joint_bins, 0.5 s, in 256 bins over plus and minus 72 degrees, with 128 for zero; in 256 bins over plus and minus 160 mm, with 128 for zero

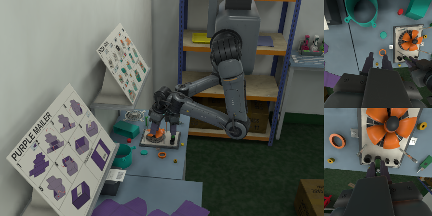R joints -6 5 -41 99 -22 -91 44, 274 -1 68, 0 0 -100, 32 -95 0, 16. L joints -19 4 -13 126 -3 -94 2, 347 164 185, 21 -5 -98, -25 -97 0, 28. Torso joints 601. Base. Camera 101 1527 1134, 13 -85 -51, -99 -15 0

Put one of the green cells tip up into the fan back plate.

128 128 128 127 128 129 128 74 128 128 128 128 128 128 128 75 128 128 128 128
